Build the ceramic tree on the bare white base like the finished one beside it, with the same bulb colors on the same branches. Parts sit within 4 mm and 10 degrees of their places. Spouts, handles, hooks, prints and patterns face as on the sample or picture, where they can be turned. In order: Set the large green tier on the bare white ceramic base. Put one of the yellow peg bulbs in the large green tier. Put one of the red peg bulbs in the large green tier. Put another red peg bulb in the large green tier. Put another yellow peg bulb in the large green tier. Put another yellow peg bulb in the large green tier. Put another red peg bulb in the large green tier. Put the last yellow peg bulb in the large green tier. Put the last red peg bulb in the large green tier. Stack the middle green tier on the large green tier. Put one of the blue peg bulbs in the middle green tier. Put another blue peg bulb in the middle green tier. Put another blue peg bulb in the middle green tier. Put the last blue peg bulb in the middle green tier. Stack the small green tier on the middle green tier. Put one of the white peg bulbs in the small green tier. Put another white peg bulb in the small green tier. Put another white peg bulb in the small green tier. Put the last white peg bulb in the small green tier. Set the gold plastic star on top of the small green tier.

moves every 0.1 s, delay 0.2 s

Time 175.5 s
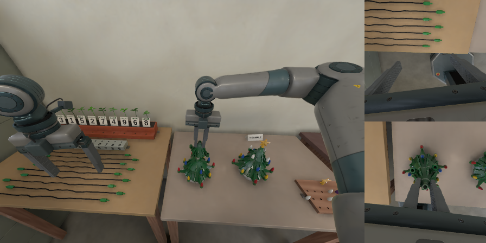C535 R519604348501600500599499489024e602528333 L413593310500600500599500512128e346516259

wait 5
R501499500
hold
hold
hold
R501505498
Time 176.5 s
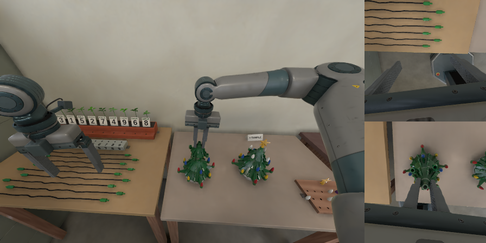C535 R519604349500600500599500489024e602528333 L413593310500600500599500512128e346516259

R501511498
R501516498
R501516499
R501517499
R501518499
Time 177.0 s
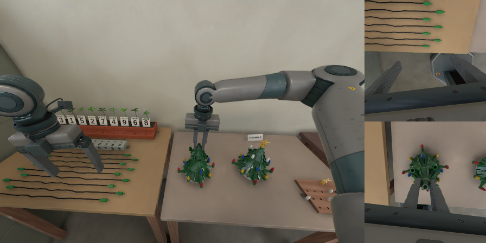C535 R519609348500600500599500489024e602531334 L413593310500600500599500512128e346516259

R501517499
R501514499
hold
hold
R501500498
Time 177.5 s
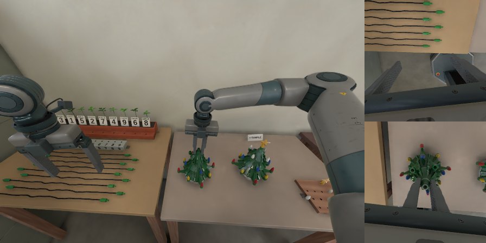C535 R519616349500600500599500489024e602535335 L413593310500600500599500512128e346516259

hold
hold
R501501498500500500517
hold
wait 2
R500492500
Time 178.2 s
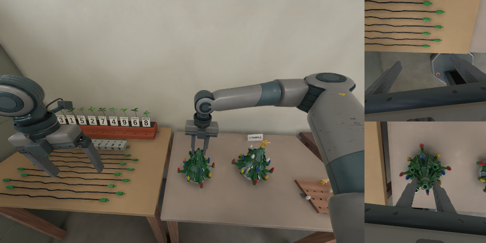C535 R519616348500600500599500489041e602535335 L413593310500600500599500512128e346516259

R500479500e500487497
R505466498e504481493
R513459496e512478488
R527464491e526483482
R544475487
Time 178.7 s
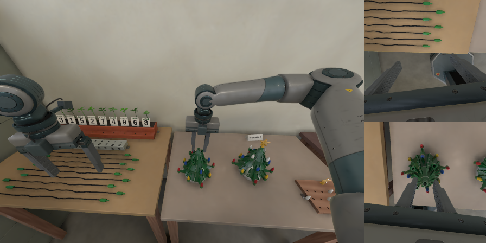C535 R520607348500600500599500489041e604530333 L414593310500600500599500512128e346516259

R557489484
R564500482
R565508482500499500500
R565513482
R564517482e553521455
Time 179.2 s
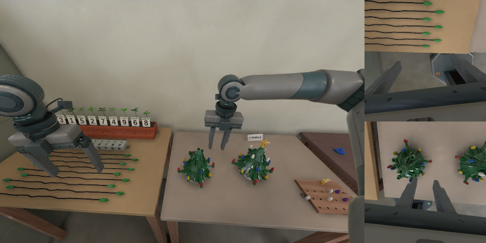C535 R542602342499600500599501489041e624531320 L413593310500600500599500512128e346516259

R563519482500499499500e549522453
R562520482e546522450
R562521482
R562522482499499499500
R562522482
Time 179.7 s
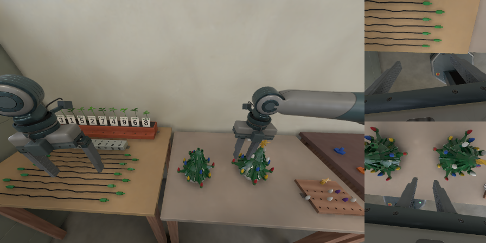C535 R569610335499600501600501491041e646540299 L413593310500600500599500512128e345516259

R561523482500499499500
R561523482500499500500
R561523482
R562522483500499499500
R561522482
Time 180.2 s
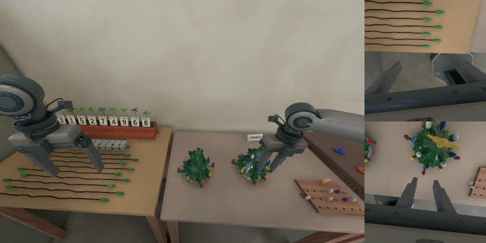C535 R595620328499600500600501492041e660553272 L413593310500600500599500512128e345516260

R561523482500499499500
R561523482
R561523482500499499500e504519449
R561522483
R560522483
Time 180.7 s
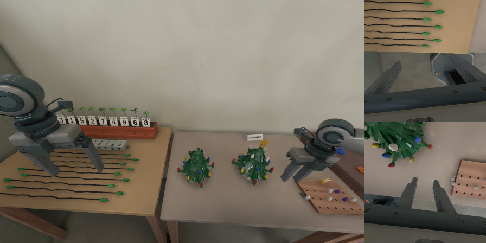C535 R621631321499600500600501493041e665561247 L413593310500600500599500512128e345516260

R554520484
R544516487
R530510491501499499500
R516504495
hold
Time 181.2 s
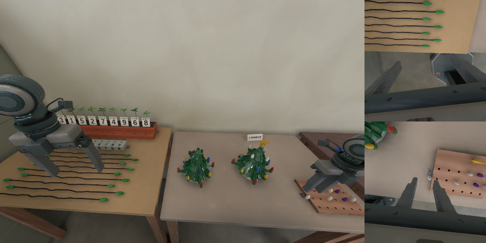C535 R642639315499600500600501494041e664565233 L413593310500600500599500512128e345516260

hold
hold
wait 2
R498499499
hold
hold
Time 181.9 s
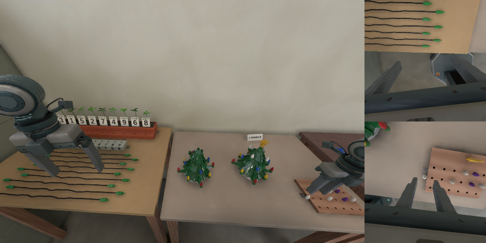C535 R644639314500600500600500495041e664566232 L413593310500600500599500512128e345516260

hold
hold
R499507499500500500480
R499517499e500501504
R499527499e500502506
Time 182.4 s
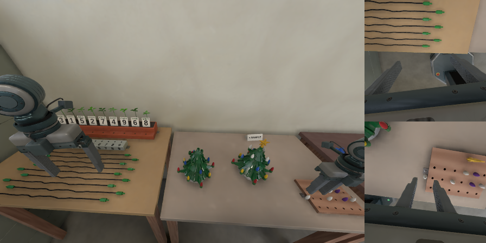C535 R644640315500600500600500495026e664566232 L413593310500600500599500512128e345516260

R499531500e500501508
R500527499e500500507
R500520499e500499506
R500511498
hold
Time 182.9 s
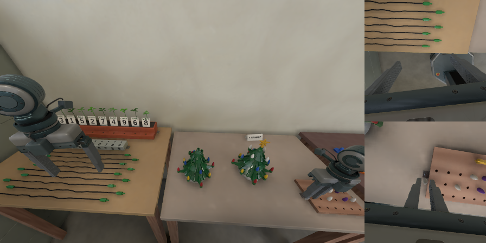C535 R643652314500600500600500495021e664566234 L413593310500600500599500512128e345516260

hold
hold
R499499500500500500489
hold
hold
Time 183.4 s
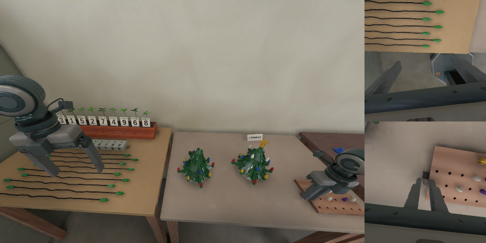C535 R644653314500600500600500495012e664566234 L413593310500600500599500512128e345516260

R500499499
R500497499
R499485499
R496471500
R485457504500499500500
R473450507500497500500e501497512
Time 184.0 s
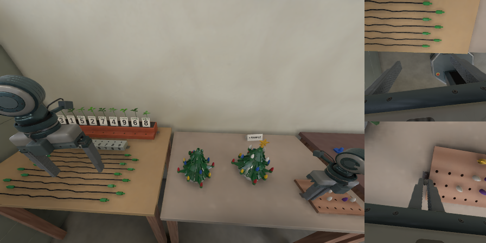C535 R643651314500600500600500495011e664566233 L413593310500600500599500512128e345516260

R459450512500495500500e501495525
R450455514500494500500e501492534
R444460516500492500500e499488545
R441465516499491500500
R440468517499489500500
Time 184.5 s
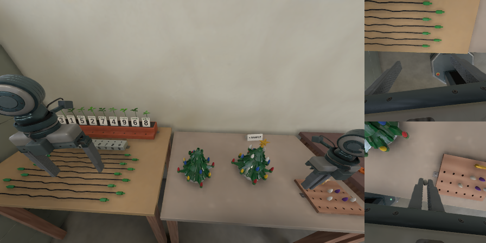C535 R629631319500600501600500500011e665563243 L413593310500600500599500512128e345516260

R439471517500489500500
R438473518500488501500
R437474518500487501500
R436475518500486501500
R436477518500486501500e475470564
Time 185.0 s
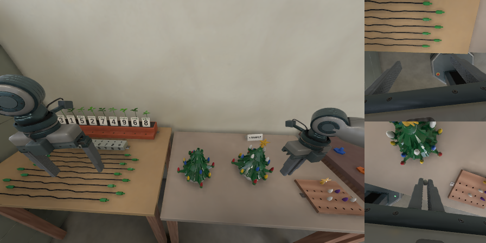C535 R604618327501600500599499516011e661554268 L413593310500600500599500512128e345516260

R435477518500486501500
R436478518500486501500
R436478518500485501500
R436479518500485501500
R435480518500485501500
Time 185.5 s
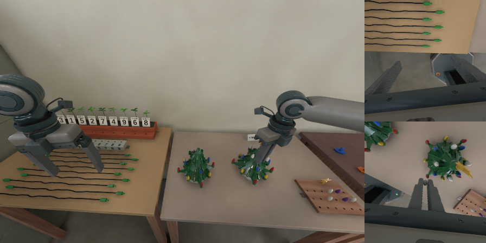C535 R577609335500600500593500536011e649541295 L413593310500600500599500512128e346516260

R435480518500486500500e449475554
R435482518500486500500e447476550
R434484518501486501500e444479546
R434487518501487501500e443484543
R434491519500488501500e441488540
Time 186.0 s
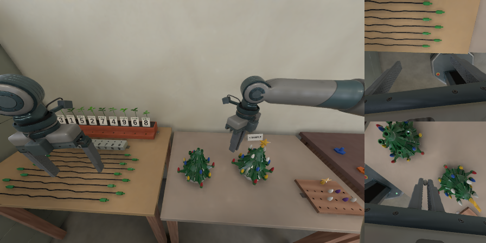C535 R550601343501600500583500555011e627531318 L413593310500600500599500512128e346516259

R434496519500489501500
R435503519500489501500
R440516517501491501500
R448528514501493501500
R465534510
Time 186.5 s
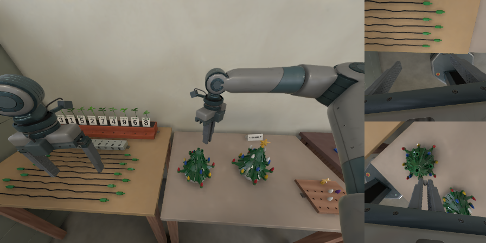C535 R522599352500600499572500569011e602528333 L413593310500600500599500512128e346516259

R481533505501498500500e480516512
R494523502
hold
hold
R501500499500500501500
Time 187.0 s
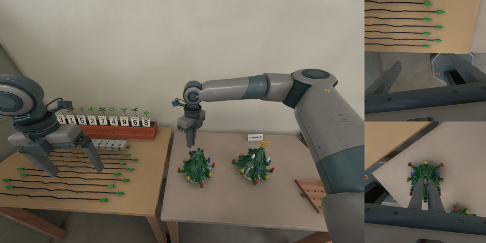C535 R509611355501600500569500573011e592534339 L414593309500600500599500512128e346516259

hold
hold
R502505499
R502512499
R502517499
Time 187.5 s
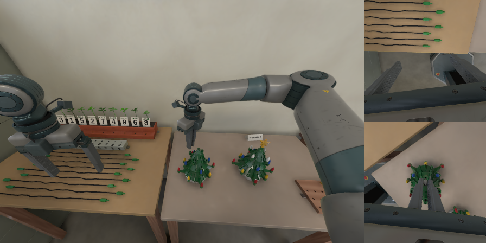C535 R509612355500600500569500573011e592534339 L413593310500600500599500512128e346516259

R502518499
R501514499
R501511499
R501506499
R501503499
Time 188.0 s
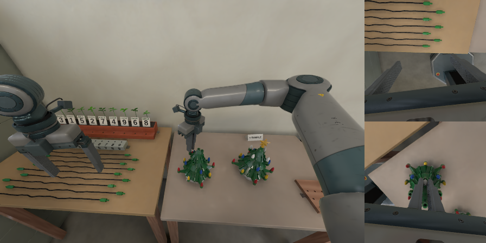C535 R510618355500600500569500573011e593538340 L413593310500600500599500512128e346516259

R501501499
hold
hold
hold
hold
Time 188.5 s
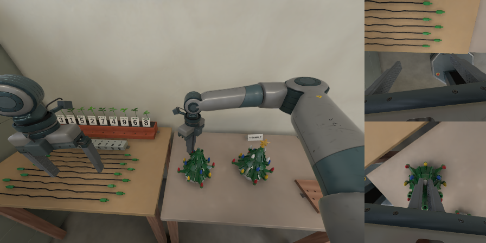C535 R510620355500600500569500573011e593539340 L413593310500600500599500512128e346516259

hold
R502499499
hold
hold
hold
R501499499500500500510
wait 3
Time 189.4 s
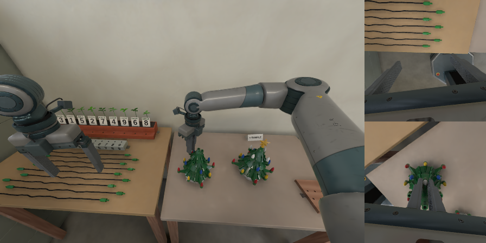C535 R510620355500600500569500573021e593539340 L413593310500600500599500512128e346516259

R501497499
R501485499
R503471498
R513456496500501500500e512475490
R526450492500502500500
R543456488500504500500
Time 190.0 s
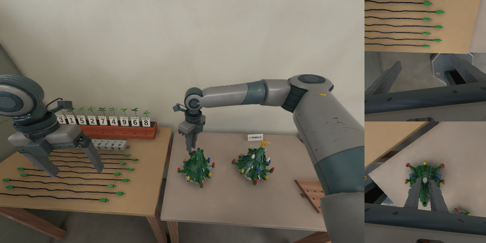C535 R511612355500600500569500573021e594535338 L414593309500600500599500512128e346516259

R556468484500506500500
R566483482500508500500
R569493481500509500500e562503463
R570500481499510499500e561506460
R570504480499511499500
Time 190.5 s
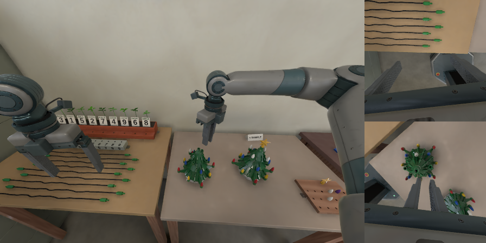C535 R534599349499600501575500566021e616530326 L413593310500600500599500512128e346516259

R569508480499511499500
R569510480500512499500
R569512481500512499500
R568513481500513500500
R568515481499513500500
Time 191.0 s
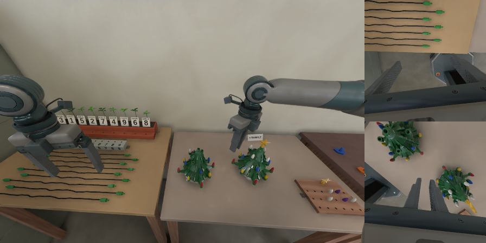C535 R563603341500600501585500553021e640537305 L413593310500600500599500512128e345516259

R567516481500513499500
R567516481500513499500
R567516481500513499500
R567516480500514499500
R568517480500514499500
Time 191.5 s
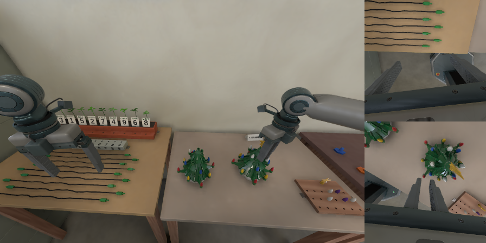C535 R591610333499600500593501536021e657549279 L413593310500600500599500512128e345516259

R567518480500513499500
R567518481500512499500
R566519481500512499500e507521447
R566520481500512499500e504522451
R565522481500511499500
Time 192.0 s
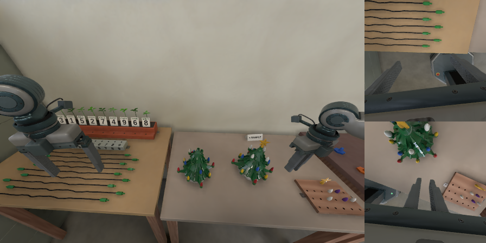C535 R620618325499600500599501517021e664559253 L413593310500600500599500512128e345516260

R565524482500510499500
R564526482500509499500
R563528482500509499500e498512468
R560532482500508499500e498510472
R556537484500507499500e498508478
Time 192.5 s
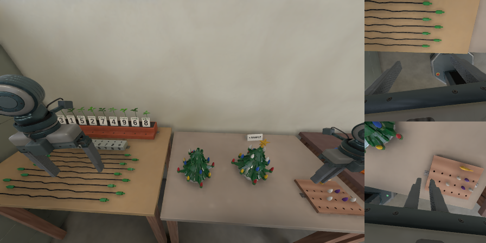C535 R648629318499600500600501502021e664566235 L413593310500600500599500512128e345516260

R546544486500505499500e498507486
R534547490
R519543494
R509534497
R502519499
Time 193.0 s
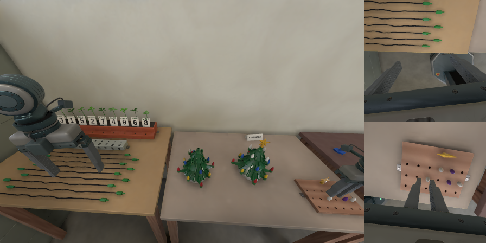C535 R666647313499600499600501495021e663569229 L413593310500600500599500512128e345516260

hold
hold
hold
hold
hold
R498498499
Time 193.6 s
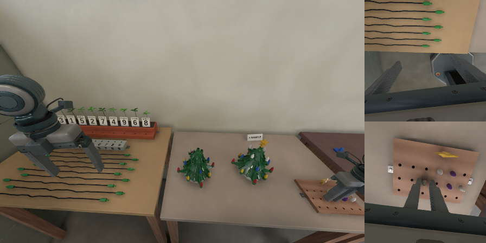C535 R667652313500600500600500495021e664568229 L413593310500600500599500512128e345516260

R498498500
hold
hold
R499499499500501500500
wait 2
R499498499500500500489
